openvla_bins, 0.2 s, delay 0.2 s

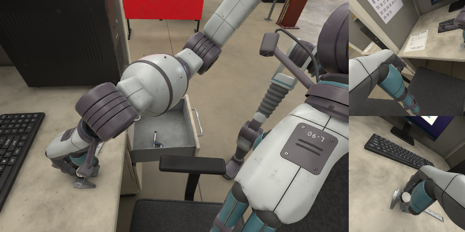R -247 145 480, -4 70 71, -98 -16 10, 33, tips 21 30 154, 29 86 155, 6 82 155. L 102 132 268, -4 70 71, 63 -53 56, 119, tips 21 13 152, 30 -130 154, 6 -130 154. Camera 782, 4 -70 -71

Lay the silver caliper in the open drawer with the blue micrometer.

131 119 119 128 128 128 33 130 141 124 128 120 125 128 124 126 128 128 128 128 128 128 255 128 128 128 128 128 128 128 128 128
